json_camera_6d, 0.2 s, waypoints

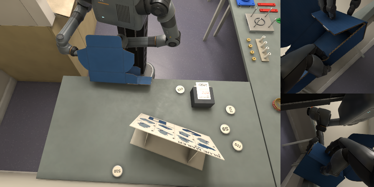R -300 -198 1135, 55 79 27, 82 -44 -36, 48, tips 17 15 124, 27 80 125, 6 79 125, -15 79 121. L -158 -148 1208, 3 76 65, 19 -64 74, 0, tips 16 -40 122, 24 -55 122, 6 -55 123, -13 -53 121. Base. Camera 1020, -1 -41 -91
{"right": {"position": [-0.300, -0.198, 1.135], "rotation": [0.164, -0.424, 0.891, 0.820, -0.443, -0.362], "gripper": 0.048, "thumb": [0.017, 0.015, 0.124], "index": [0.027, 0.080, 0.125], "middle": [0.006, 0.079, 0.125], "ring": [-0.015, 0.079, 0.121]}, "left": {"position": [-0.158, -0.148, 1.208], "rotation": [-0.981, -0.101, 0.167, 0.193, -0.639, 0.745], "gripper": 0.000, "thumb": [0.016, -0.040, 0.122], "index": [0.024, -0.055, 0.122], "middle": [0.006, -0.055, 0.123], "ring": [-0.013, -0.053, 0.121]}, "base": [0.000, 0.000, 0.000]}

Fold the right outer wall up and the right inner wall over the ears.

{"right": {"position": [-0.298, -0.179, 1.138], "rotation": [0.163, -0.426, 0.890, 0.821, -0.441, -0.362], "gripper": 0.043, "thumb": [0.017, 0.019, 0.124], "index": [0.027, 0.076, 0.125], "middle": [0.006, 0.078, 0.125], "ring": [-0.015, 0.076, 0.121]}, "left": {"position": [-0.159, -0.147, 1.208], "rotation": [-0.981, -0.104, 0.165, 0.193, -0.647, 0.738], "gripper": 0.000, "thumb": [0.019, -0.061, 0.113], "index": [0.023, -0.044, 0.118], "middle": [0.006, -0.051, 0.121], "ring": [-0.013, -0.053, 0.120]}, "base": [0.000, 0.000, -0.001]}
